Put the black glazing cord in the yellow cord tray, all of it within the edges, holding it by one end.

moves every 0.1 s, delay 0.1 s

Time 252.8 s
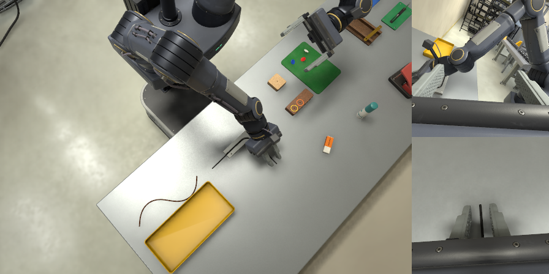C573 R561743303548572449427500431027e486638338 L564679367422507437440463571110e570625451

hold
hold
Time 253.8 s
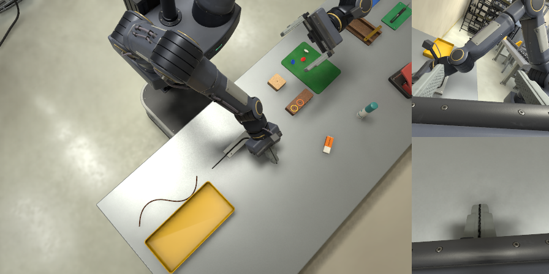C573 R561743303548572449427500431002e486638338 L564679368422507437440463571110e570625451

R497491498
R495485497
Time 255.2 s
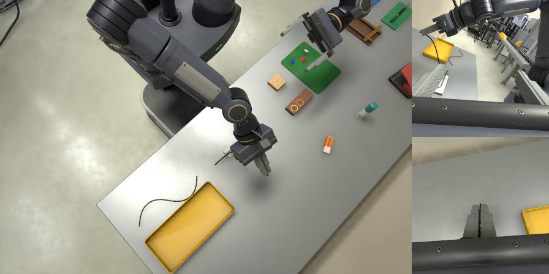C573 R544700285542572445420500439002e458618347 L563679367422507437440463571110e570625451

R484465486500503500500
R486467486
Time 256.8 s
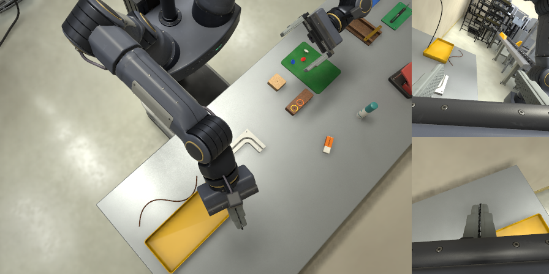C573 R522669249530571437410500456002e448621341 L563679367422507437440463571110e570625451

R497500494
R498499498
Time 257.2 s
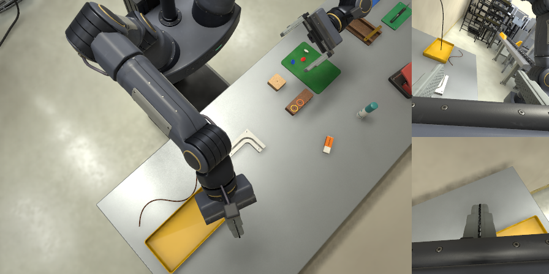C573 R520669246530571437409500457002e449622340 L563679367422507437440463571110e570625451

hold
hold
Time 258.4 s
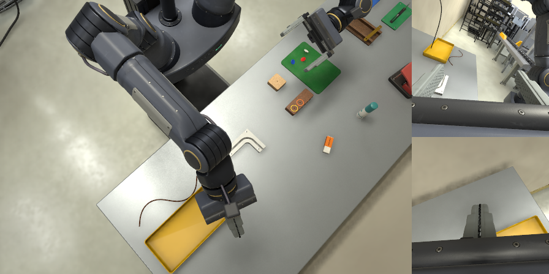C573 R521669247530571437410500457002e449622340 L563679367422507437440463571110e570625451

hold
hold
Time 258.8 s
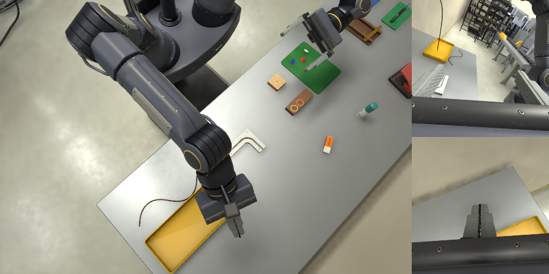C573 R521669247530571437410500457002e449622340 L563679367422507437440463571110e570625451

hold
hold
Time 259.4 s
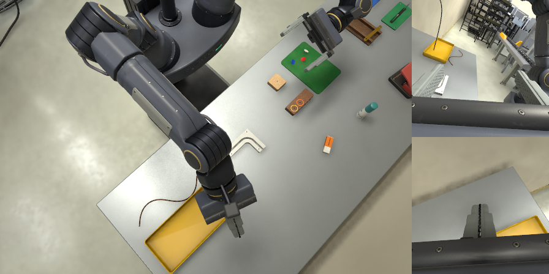C573 R521669247530571437410500457002e449622340 L563679367422507437440463571110e570625451

R499501502
R499504502
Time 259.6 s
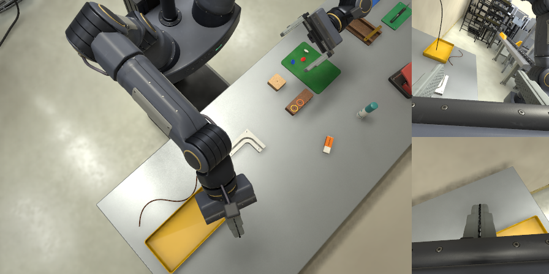C573 R521669247530571437410500457002e449622340 L563679367422507437440463571110e570625451

R499509501
R497514499500501500500
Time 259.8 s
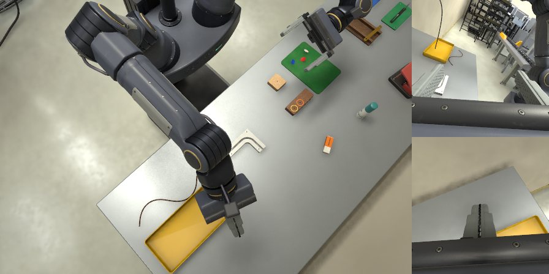C573 R521671247530571437410500457002e449622340 L563679367422507437440463571110e570625451

R493518497500503500500
R487519494500504500500
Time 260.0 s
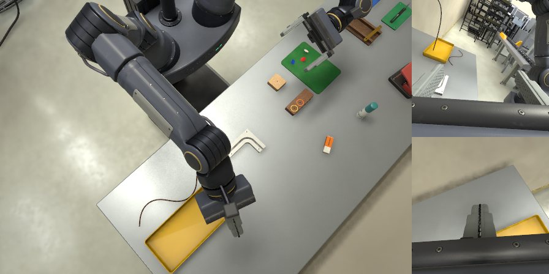C573 R520674246529571436409500458002e449622340 L563679367422507437440463571110e570625451

R480520490500507500500
R473520487500509500500
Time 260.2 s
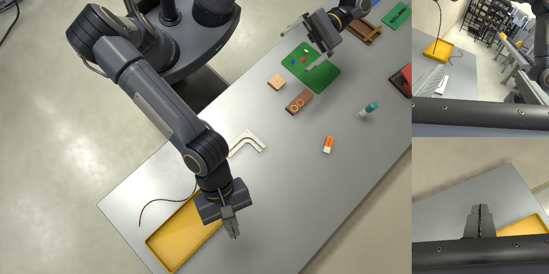C573 R517678245527571435408500461002e449623339 L563679367422507437440463571110e570625451

R466518483499511500500
R462515481499513500500
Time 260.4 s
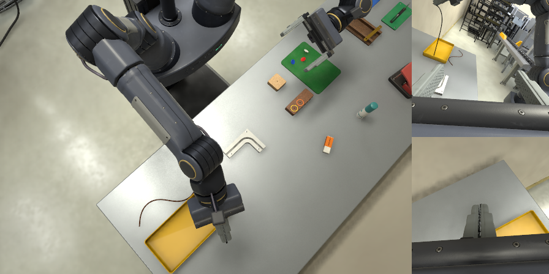C573 R511683241522571434405500468002e448623339 L563679367422507437440463571110e570625451

R460516480500515500500
R461518480500515500500
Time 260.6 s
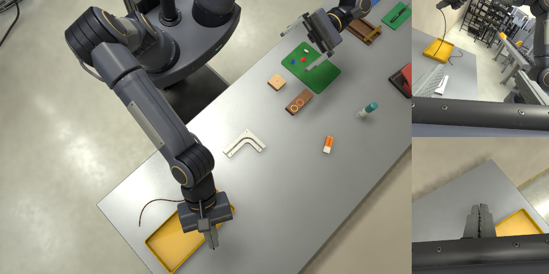C573 R503686237516571431403500478002e448624338 L563679367422507437440463571110e570625451

R462522480500515500500e510507492
R463525482499516501500e513509491
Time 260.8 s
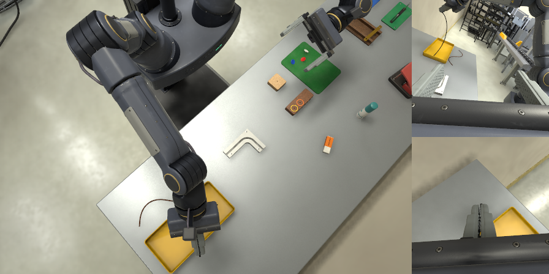C573 R495690233508571430401500488002e450625336 L563679367422507437440463571110e570625451

R466528485499517501500e515511489
R467532488499517500500e516514487
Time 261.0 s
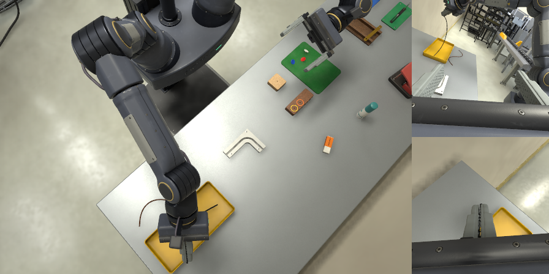C573 R488696229500571429400500500002e453628334 L563679367422507437440463571110e570625451

R472535491500516500500
R477539495500516500500
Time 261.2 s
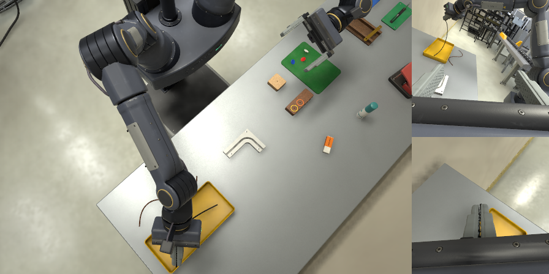C573 R482703226492571430401500512002e456631331 L563679367422507437440463571110e570625451

R482541498500515500500
R486542502500514500500
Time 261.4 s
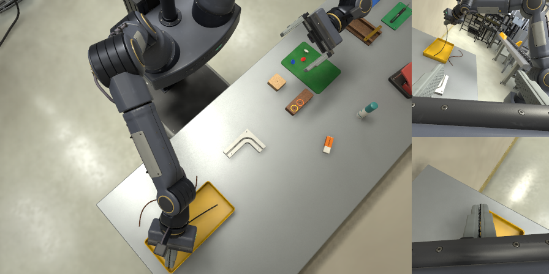C573 R477711225484571431403500523002e460634329 L563679367422507437440463571110e570625451

R490541505500512501500
R494541506500510501500
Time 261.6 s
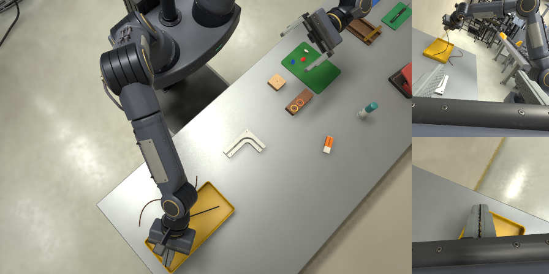C573 R475720225478571433405500532002e464638326 L563679367422507437440463571110e570625451

R497538506500507500500
R497532505500505500500
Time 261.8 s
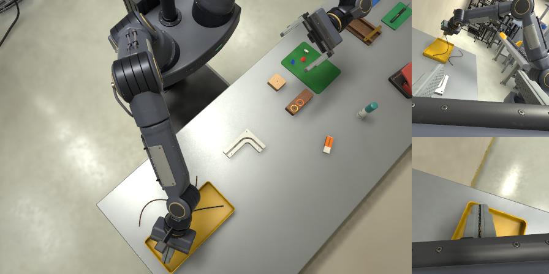C573 R474729226473571435407499538002e468642324 L563679367422507437440463571110e570625451

R498526505500503500500
R499520504500502500500
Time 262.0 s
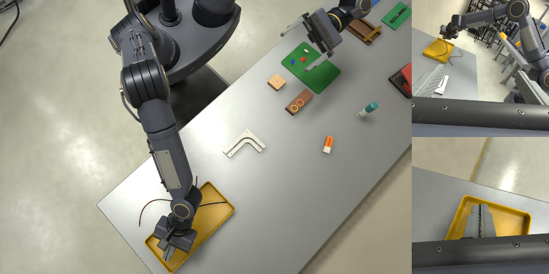C573 R473735227471571436409499541002e471646323 L563679367422507437440463571110e570625451

R500513503
R499508502
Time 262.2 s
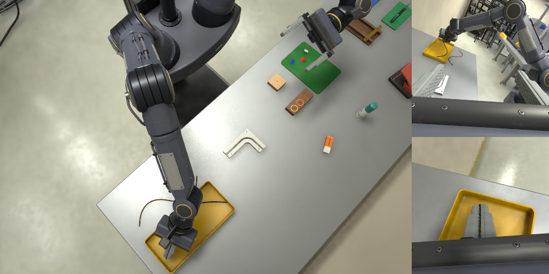C573 R473739228470571436409499542002e472647323 L563679367422507437440463571110e570625451

hold
R499500502
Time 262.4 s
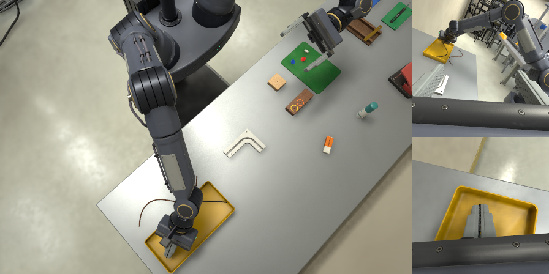C573 R473740228470571436409499542002e472648322 L563679367422507437440463571110e570625451

hold
hold
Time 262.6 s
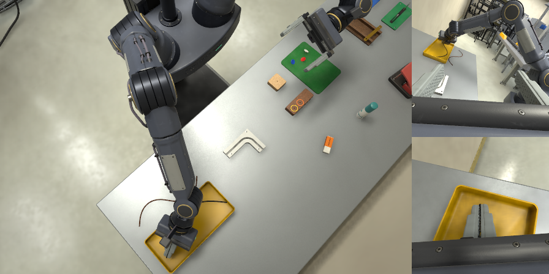C573 R473741228470571436409499542002e472648322 L563679367422507437440463571110e570625451

R500499500500500500536
hold
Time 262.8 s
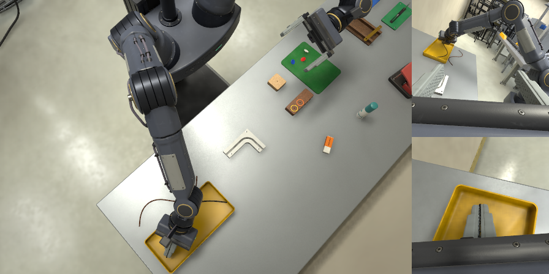C573 R473740228470571436409499542002e472648322 L563679367422507437440463571110e570625451

hold
hold
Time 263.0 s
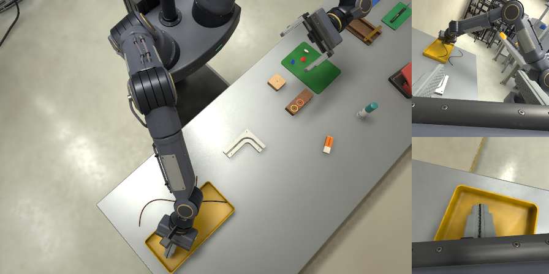C573 R473741228470571436409499542002e472648322 L563679367422507437440463571110e570625451

hold
hold
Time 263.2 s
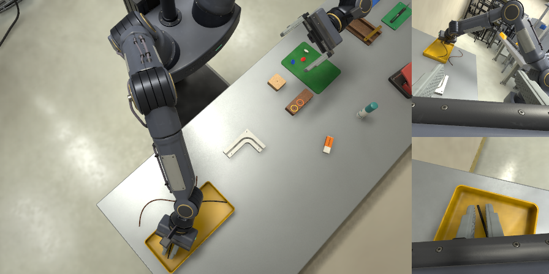C573 R473741228470571436409499542030e472648322 L563679367422507437440463571110e570625451

hold
hold
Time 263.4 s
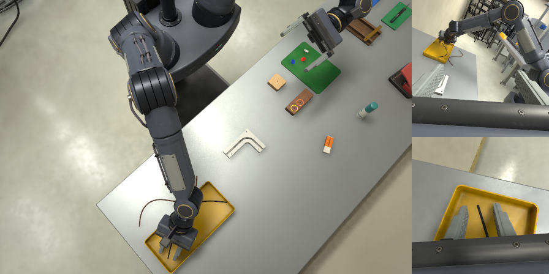C573 R473741228470571436409499542038e472648322 L563679367422507437440463571110e570625451

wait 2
R499494502
R498489503
R497479504e497487507
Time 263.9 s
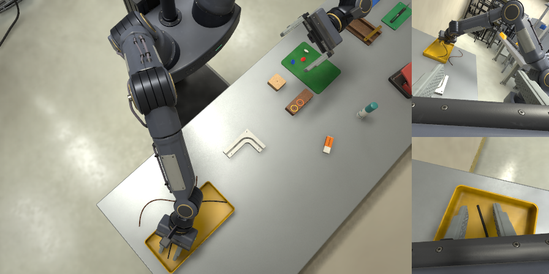C573 R473739228470571436409499542038e472647323 L563679367422507437440463571110e570625451

R496471507
R496465514500497499500
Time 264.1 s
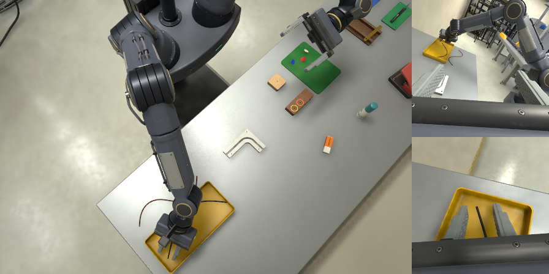C573 R473735229470571436409499542038e471642325 L563679367422507437440463571110e570625451

R495464522500495499500
R494463531500493500500
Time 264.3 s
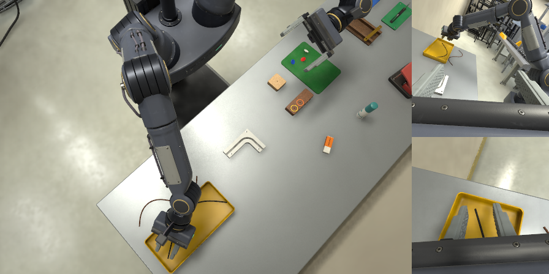C573 R472728232472571435408500540038e467635330 L563679367422507437440463571110e570625451

R494465538500491500500
R494467542500489500500
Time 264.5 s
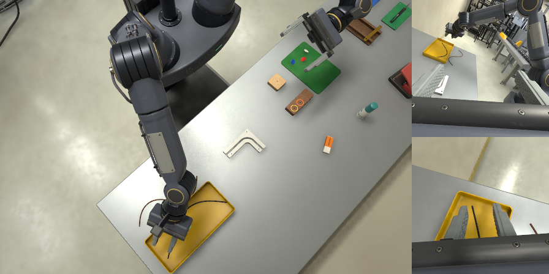C573 R471720239475571434406500535038e462627337 L563679367422507437440463571110e570625451

R494468544500489500500
R494468545501489500500
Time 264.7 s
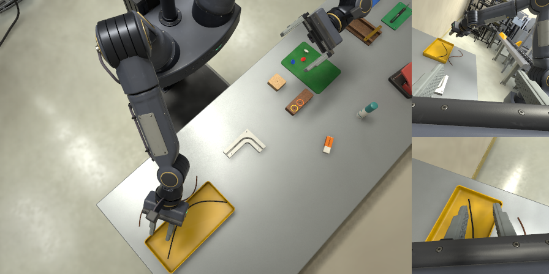C573 R470716245480571432404500529038e459623340 L563679367422507437440463571110e570625451

R494469543501489500500
R494472539500490500500
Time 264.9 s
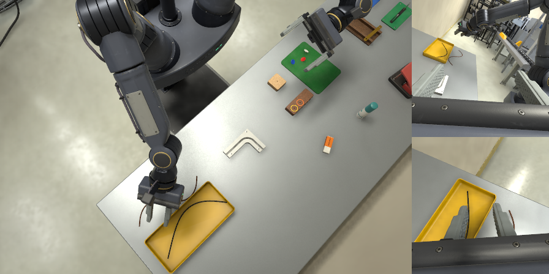C573 R468707256487571431402500519038e447615353 L563679367422507437440463571110e570625450

R495475535500491500500
R496482525501493500500
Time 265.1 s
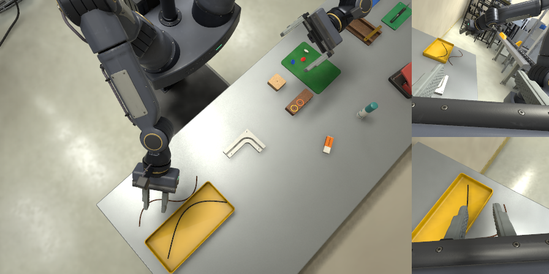C573 R467702264492571430401500512038e438612360 L563679367422507437440463571110e570625450

R498489515501496500500
R499495507
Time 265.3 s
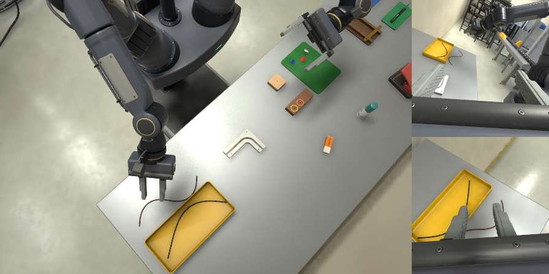C573 R467698269495571430400500507038e434611363 L563679368422507437440463571110e570625450

hold
hold
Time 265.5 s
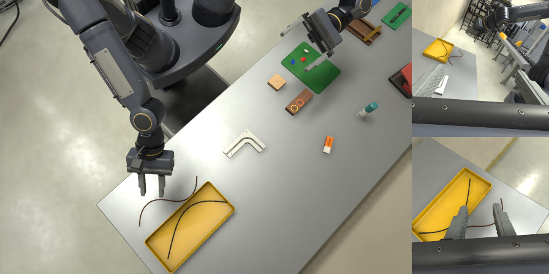C573 R467698270495572430400500507038e433611364 L563679367422507437440463571110e570625450

hold
hold
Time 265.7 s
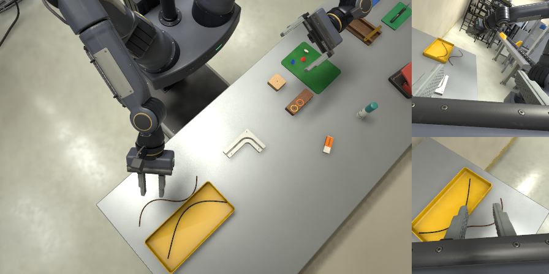C573 R467698269495572430400500507038e433611364 L564679367422507437440463571110e570625450

hold
hold
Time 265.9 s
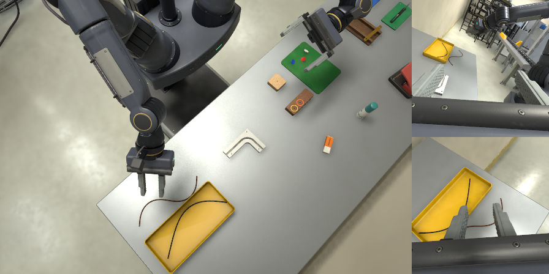C573 R467698269495572430400500507038e433611364 L563679367422507437440463571110e570625450

hold
hold
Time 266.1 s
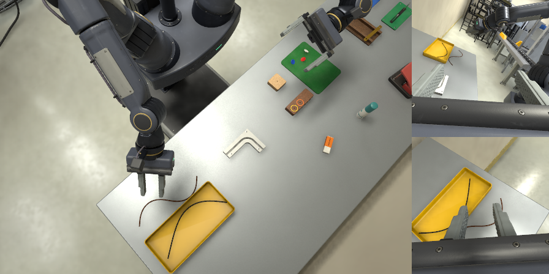C573 R467698269495572430400500507038e433611364 L563679367422507437440463571110e570625450

hold
hold
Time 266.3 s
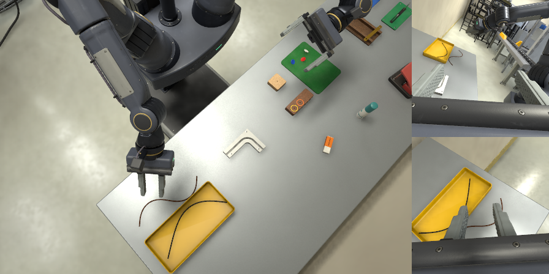C573 R467698269495572430400500507038e433611364 L563679367422507437440463571110e570625450

done
